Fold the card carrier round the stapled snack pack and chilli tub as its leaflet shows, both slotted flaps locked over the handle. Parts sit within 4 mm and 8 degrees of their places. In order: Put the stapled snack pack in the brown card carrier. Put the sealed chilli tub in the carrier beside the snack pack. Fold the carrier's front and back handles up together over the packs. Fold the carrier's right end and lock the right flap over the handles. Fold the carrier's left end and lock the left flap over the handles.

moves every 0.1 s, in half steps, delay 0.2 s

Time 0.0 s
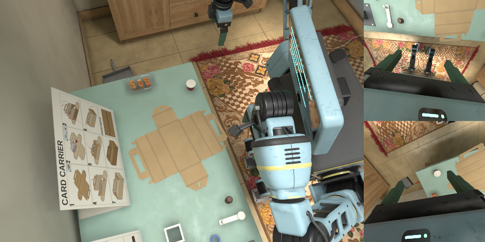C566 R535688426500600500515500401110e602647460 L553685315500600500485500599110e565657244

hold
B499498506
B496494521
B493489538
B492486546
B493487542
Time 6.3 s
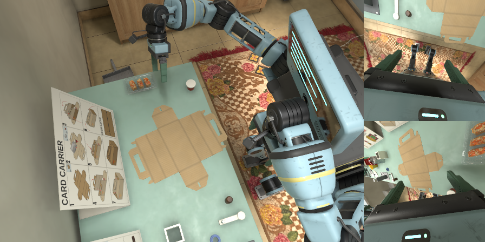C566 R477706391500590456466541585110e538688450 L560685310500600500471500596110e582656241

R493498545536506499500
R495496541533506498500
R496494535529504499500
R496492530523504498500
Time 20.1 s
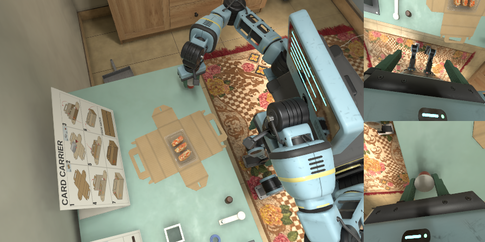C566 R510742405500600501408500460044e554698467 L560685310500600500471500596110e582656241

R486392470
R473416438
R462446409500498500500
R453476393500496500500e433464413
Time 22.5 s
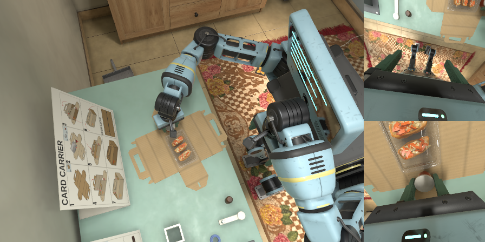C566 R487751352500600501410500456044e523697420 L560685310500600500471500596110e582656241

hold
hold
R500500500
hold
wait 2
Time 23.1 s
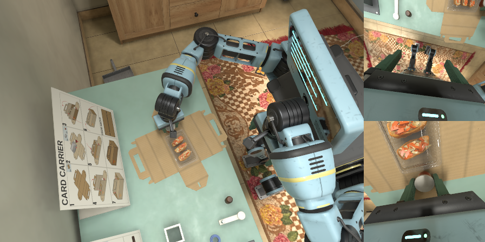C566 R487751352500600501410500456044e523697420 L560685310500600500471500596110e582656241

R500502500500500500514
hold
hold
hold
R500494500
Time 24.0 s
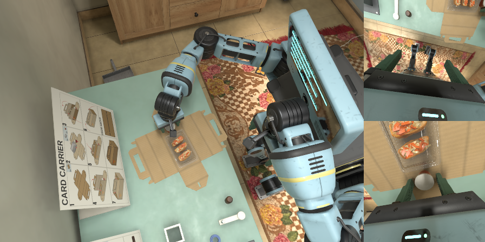C566 R487745352500600501410500456058e523695420 L560685310500600500471500596110e582656241

R499390498
R500396500
R500410500
R500428500e507460485
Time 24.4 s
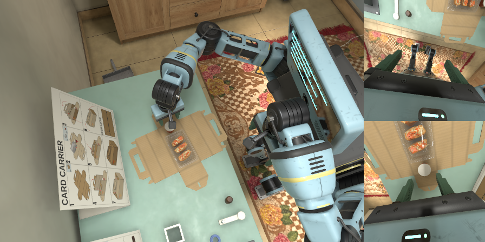C566 R487724352500600501410500456058e524686417 L560685310500600500471500596110e582656241

R500452500
R500474500
R500490500
hold
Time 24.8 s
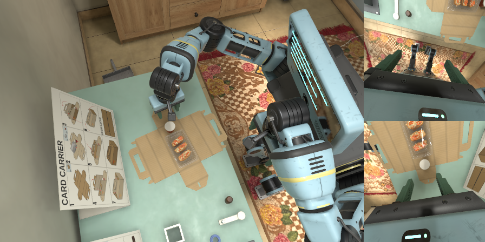C566 R487713352500600501410500456058e525680415 L560685310500600500471500596110e582656241

hold
hold
B500498503
B499494509
B498489517
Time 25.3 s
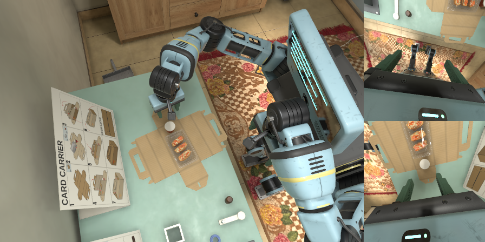C566 R487712351500600501410500456058e525679415 L560685310500600500471500596110e582656241

B498484525
B497480532
B497476538
B497472544
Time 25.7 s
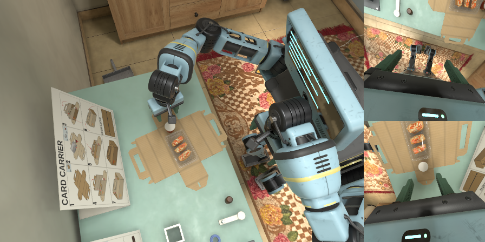C566 R486713347500600501413500450058e519679413 L562685310500600500464500593110e589656243

R498500501 B497469548
B496467552
B496465555
B496463558
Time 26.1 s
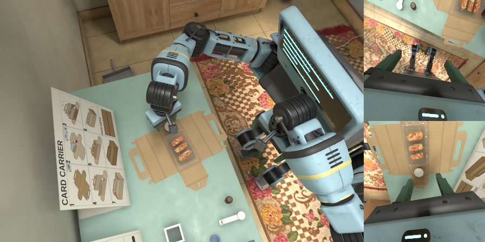C566 R484713337500600501422500438058e508679407 L565685312500600500451500587110e602656249

B496463558
B496464557
B496464557
B497465555
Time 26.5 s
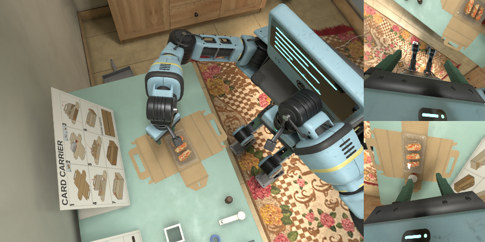C566 R485713325500600501434500425058e496679398 L568685315500600500436500577110e616656259

B497467551
B497470547
B497474542
B497478536
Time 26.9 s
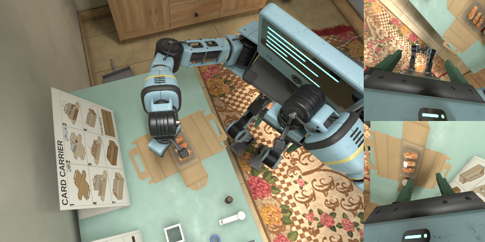C566 R487713314500600501447500415058e486679388 L571685318500600500425500566110e626656270

B497482529
B498486522
B499491515
B499496507
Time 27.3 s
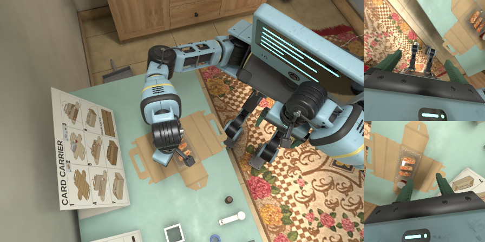C566 R489712308499600501455500411058e481679382 L573685319500600500419500558110e632656277

hold
hold
hold
hold
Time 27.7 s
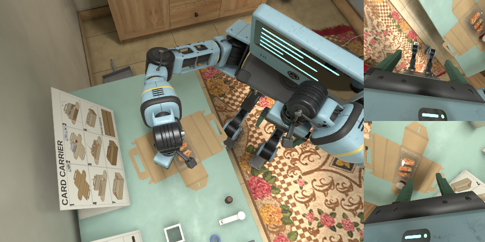C566 R490712307499600501456500410058e481679381 L573685319500600500418500558110e633656278

R489506505499494498484 L489512508498506501460
R478512511500486497500 L474526519496512505460
R458524520501472494500 L453546534495522506460
R440534530500462493500 L437562545491530509460
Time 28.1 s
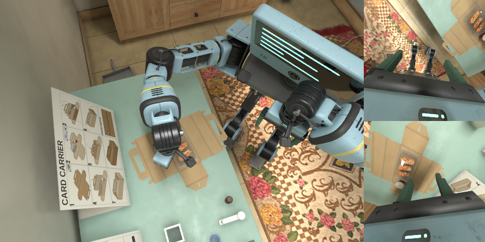C566 R486714309501600501463501407042e480681382 L569689322498600498422499563085e630657279

R428540537499454491500 L427570552491534511465
R426542538499452491500 L425572553491534511500e431522524
R425542536499450491500 L430578553491534511500e434524528
R423542537500450493500 L434584549491532511500e437532525
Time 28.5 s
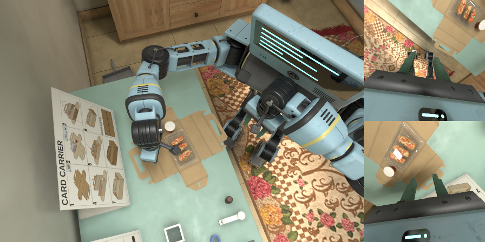C566 R473722316506600501492502400042e475687390 L555702332491599494438499578043e616662283

R425548539500452493500 L446592538494526509500e444542518
R433546533500456493500 L466576524497516507500e464534508
R461530521501472494500 L487536509
L498508501
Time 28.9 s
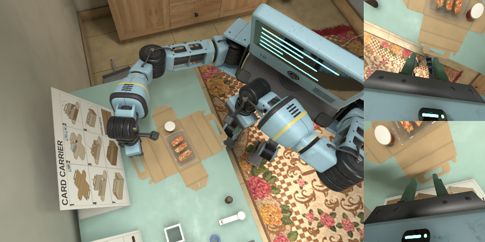C566 R456732324511599504528501404042e473692395 L544720340483598491453500589043e604669287

R500500500
hold
R500500497
R504498492 L504500495 B499499499
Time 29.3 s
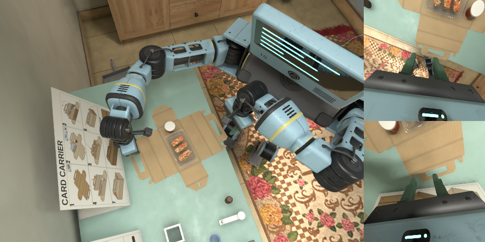C566 R455733325512599505532501405042e473693394 L544721340483598491454499589043e604670287

R510498483498498501500 L509500489 B498496497
R514500475 L514500482500498500500 B498493494
R517502468500498500500 L515500477 B497490492
R521502460502496499500 L518500470499496498500 B496489491
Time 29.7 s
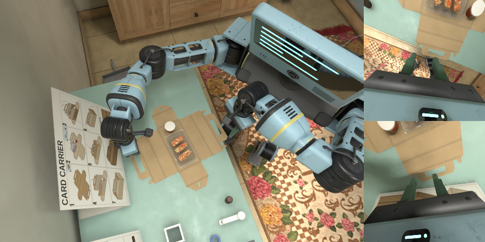C566 R455733324511599504532501405042e473693394 L544721340482598492454499589043e604670286

R526500457500496500500 L524500468499496498500 B495488491
R527498456500496500500 L526500467500496500500 B495487490
R526500454500496500500 L524500468500496500500 B495487490
R523502457500496500500 L521500470500496500500 B495488490
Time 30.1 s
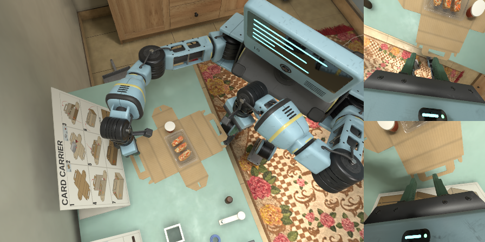C566 R455733324511599505532501405042e473692394 L544721340483598491454500589043e604671286

R520500463500496500500 L520500473500496500500 B496489491
R518498470 L517500478 B497491493
R513500476498498501500 L510500483500498500500 B497494496
R508500487 L506500491 B498497498
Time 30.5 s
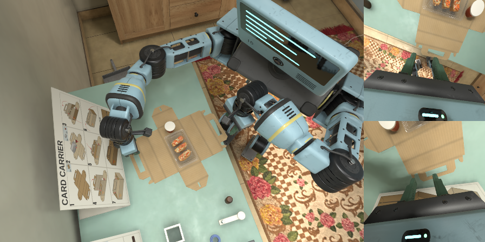C566 R455733325511599505532501405042e473692394 L543721340482598491454500589043e603672287

hold
R500500500 L502500499
hold
hold
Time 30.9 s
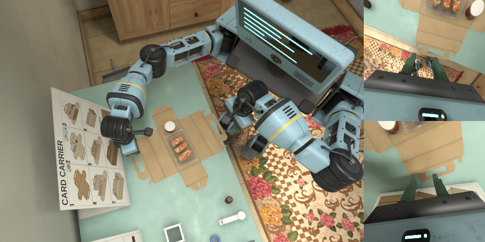C566 R455733325511599504532501405042e474692394 L544721340482598491454500589043e604672287

R500500500
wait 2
R497510502500498500500 L498518501
R493524505500496500500 L497540502
R486542508500492497500 L495570503500502500500
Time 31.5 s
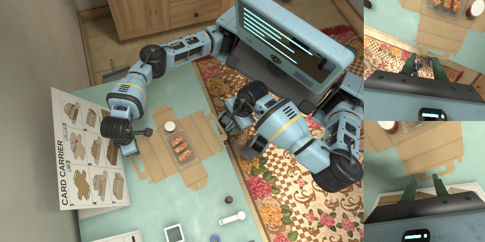C566 R455734325511599504533501406042e473692395 L544723340482598491454500589043e604673287

R480556510500488497500 L493592505498504501500
R480556510500488497500 L495592506
R486546508500490497500 L496578505500502503500e486538498
R492532506499492498500 L498556504e490524500
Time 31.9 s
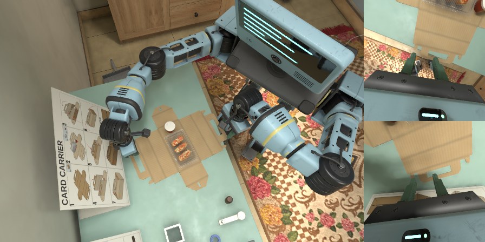C566 R452743326512599506539501408042e473698395 L542738341482598491455500590043e600682286

R493518505 L498532501500502500500
R496506501
L500504500
hold
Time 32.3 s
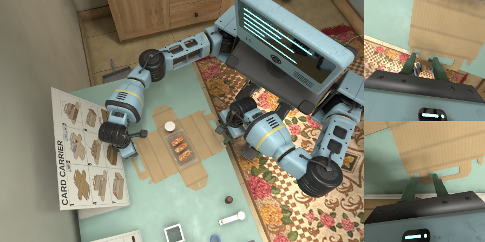C566 R450749328513599506543500410042e472700396 L542749342481598491457500590043e598686285

L500500500
R501498502500500500518
R504482502500502500500
R508464504501510502500
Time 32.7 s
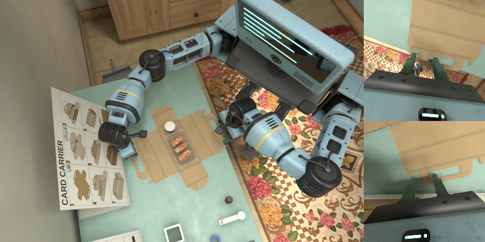C566 R450749328513599506543500410050e472700396 L542749342481598491457500590043e598686285

R526456516501532504500
R544460527499552506500
R553478536500564507500
R556494537502568506500
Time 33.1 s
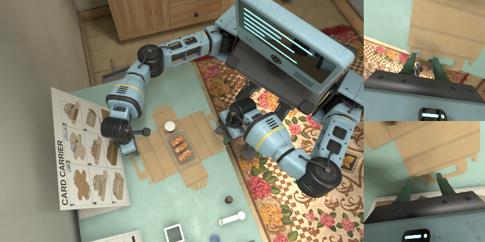C566 R455741331511599503522500402060e469697403 L542749342481598491457500590043e598686285

R557500535499570506500
R557500535499570506500
R557500538502570506500e491494543
R557500538505570504500e494490533
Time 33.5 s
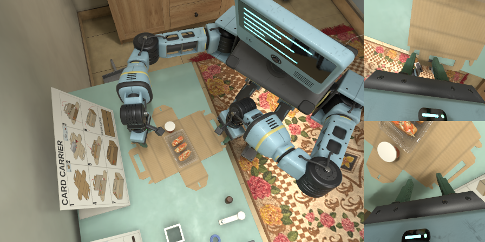C566 R468740338506600498470500405060e465697416 L542749342481598491457500590043e598686285

R557502538505570504500e496490530
R556502537505568504500
R549500531503560505500
R543502529504550502500
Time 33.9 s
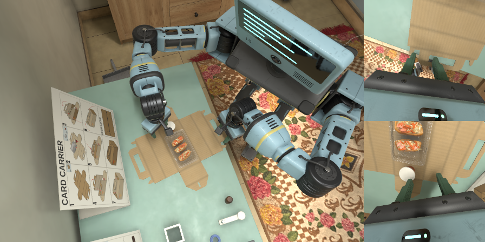C566 R480740347502600498426500432060e464695423 L542749342481598491457500590043e598686285

R528500519503536500500
R517500513501522502500
R506500505501510502500
hold
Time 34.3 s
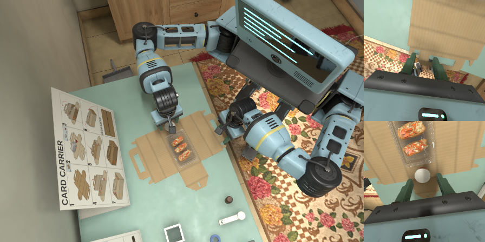C566 R487741351500600500410500456060e464695425 L542749342481598491457500590043e598686285

R502500499
hold
R500502500
R500514500
R500526500
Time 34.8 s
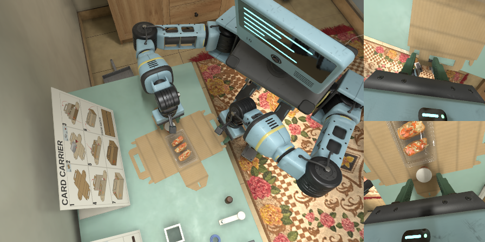C566 R487741351500600500410500457060e464695425 L542749342481598491457500590043e598686285

R500538500
R500542500500498500500
R503536500
R500522500e500502500
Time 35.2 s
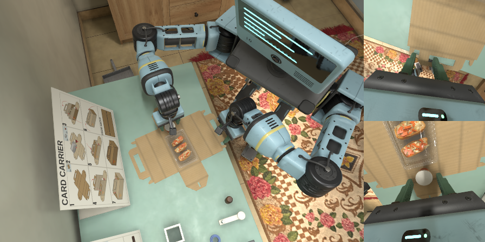C566 R487747351500600500410500457060e464698425 L542749342481598491457500590043e598686285

R500512500
hold
hold
hold
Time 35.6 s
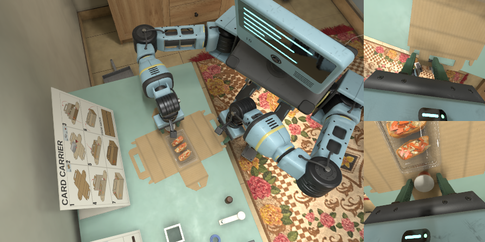C566 R487752351500600500410500456060e464699425 L542749342481598491457500590043e598686285

R500498500500500500481
hold
hold
hold
hold
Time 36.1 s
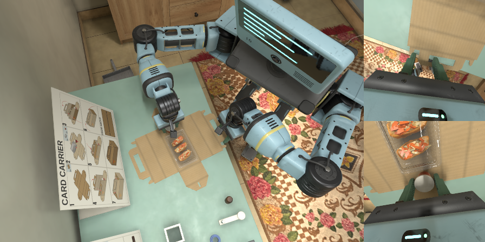C566 R487751351500600500410500456044e464699425 L542749342481598491457500590043e598686285

R500500500500500500496
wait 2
R503496500
R503494500
R503498500
R503506500
hold
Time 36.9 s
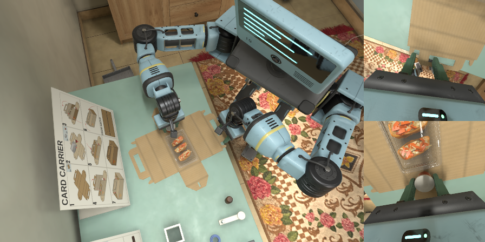C566 R488751351500600500410500456044e464698425 L542749342481598491457500590043e598686285

hold
hold
R500502500500500500514
hold
hold
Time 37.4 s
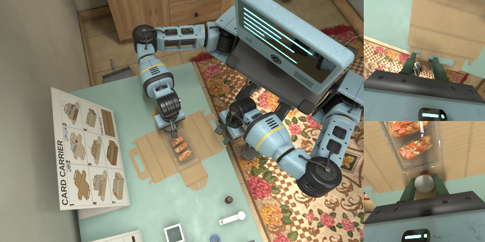C566 R488751351500600500410500456044e464699425 L542749342481598491457500590043e598686285

hold
R500490500
R499474498500498500500
R489454491499486498500
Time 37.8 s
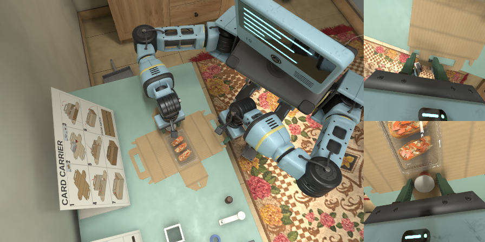C566 R488751352500600500410500456058e464698425 L542749342481598491457500590043e598686285

R472438481498468497500
R459442473497450495500
R451464469497440495500
R447484464497436495500
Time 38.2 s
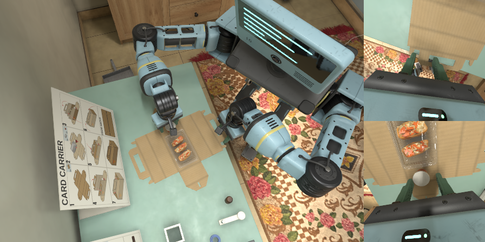C566 R484740349501600499419500441058e464695424 L542749342481598491457500590043e598686285

R446496462497434495500e504498475
R447500464497434495500
R446500465497434495500
R446502465498434494500
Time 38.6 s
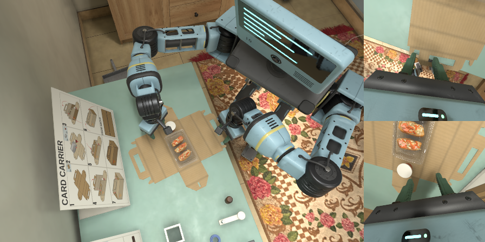C566 R471737340506600498461501408058e465695417 L542749342481598491457500590043e598686285

R446500465498434494500
R448506466498436494500
R448514468499436496500
R453530472499442496500
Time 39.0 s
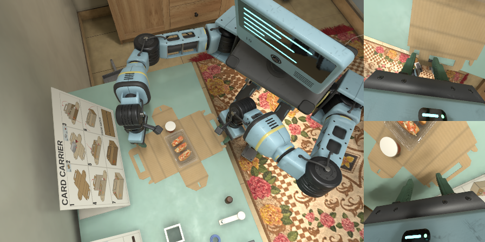C566 R460737333511599501504501400058e468696406 L542749342481598491457500590043e598686285

R465550478500456497500
R478554486500474500500
R490542493500488500500
R496522498
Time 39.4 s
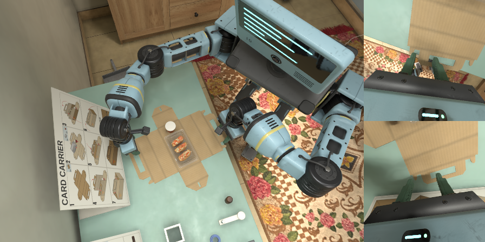C566 R451745328513599506540500409058e472699396 L542749342481598491457500590043e598686285

hold
hold
hold
R500510500500500500484 L500510500
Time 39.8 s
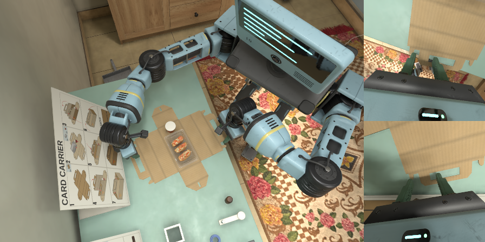C566 R451749327513599506543500410058e472701396 L542749342481598491457500590043e598686285

R500518500 L501518502500498500500
R500522500 L501520502
R500518500 L501518502500498500500
R500516500 L503516500
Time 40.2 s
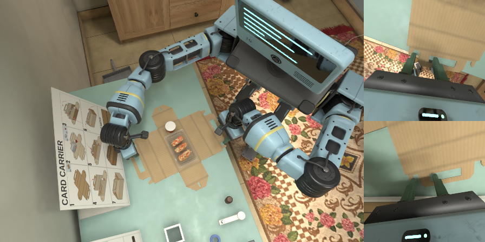C566 R451752327513599506543500410042e472702396 L542752342481598491456500590043e598688285

R500512500 L500512500
hold
L500502500
hold
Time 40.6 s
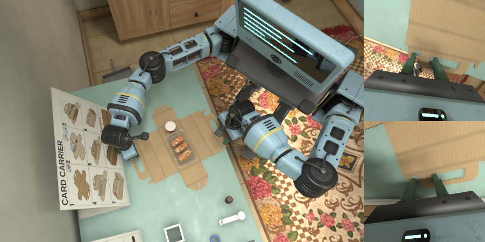C566 R451755327513599506543500410042e472703396 L542754342481598491455500589043e597689285

hold
R500504500500500500484 L500502500500500500484
hold
hold
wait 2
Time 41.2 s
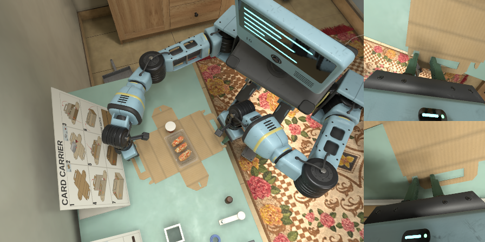C566 R451755327513599506543500410029e472703396 L542754342481598491455500589030e597689285

L499502498499500498497
L499502498499500498497
hold
L499502498500500500497
L499502498500500500497
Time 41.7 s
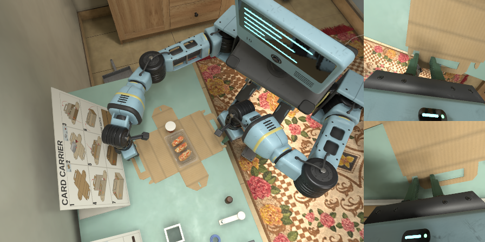C566 R451755327513599506543500410029e472703396 L542754342481598491455500590030e597689285

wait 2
R500488500 L499486498
R501472502 L498470497
R505452504497500507500 L492452496503498493500
R512442506493500515500 L488444494505498487500
R517438507490498520500 L480440492509500481500
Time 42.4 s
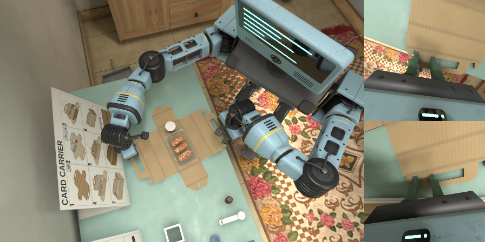C566 R451751327512599506543500410029e471701398 L542750342483598491455500590030e598687285

R523444511489500523500e484466546 L476444490511500477500e486478515
R528446515489500523500 L471448486513500476500
R532450517489500523500 L467452484513500476500
R536456516489500523500 L464458481511500477500
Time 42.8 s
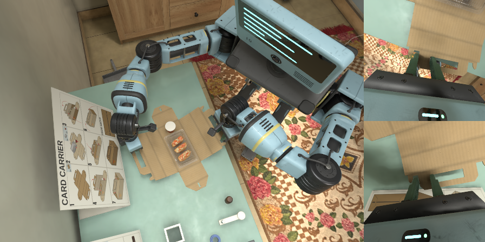C566 R455738329495600498543500410029e468694408 L538737340498600499455500589030e595683289

R536464516489500523500 L464464481509500479500
R528476512492500516500 L472476485507498485500
R519486509496498508500 L481486491504498492500
R508494504498500504500 L489494495502500496500
